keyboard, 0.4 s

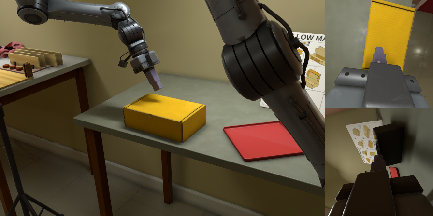R 466 450 704, 49 13 86, -7 99 -11, 0. L -38 403 1096, 41 86 -29, -57 0 -82, 0. Base. Camera 532, -2 41 91, 100 5 0

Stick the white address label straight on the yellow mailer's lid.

R> a9 r44 s5 z3
